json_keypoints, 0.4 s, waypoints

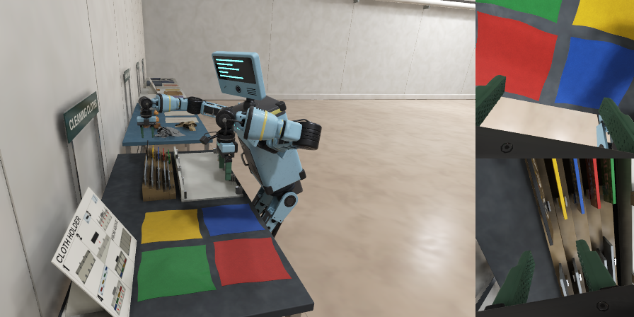R 651 -341 227, 0 -1 -100, -100 -2 0, 50. L 329 500 311, 0 0 -100, 0 -100 0, 110. Base. Camera 547 1519 743, -24 -91 -34, -97 24 4
{"right": {"points": [651.2, -339.5, 346.9, 685.5, -340.1, 226.7, 615.8, -341.2, 227.0]}, "left": {"points": [328.9, 499.8, 431.2, 328.9, 434.8, 311.2, 328.9, 564.8, 311.2]}, "base": [0.0, 0.0, 0.000]}

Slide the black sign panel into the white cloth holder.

{"right": {"points": [658.2, -391.6, 321.0, 678.2, -391.7, 200.9, 636.5, -392.5, 201.2]}, "left": {"points": [328.9, 499.7, 431.3, 328.9, 434.7, 311.3, 328.9, 564.7, 311.3]}, "base": [-0.1, 0.0, 0.000]}
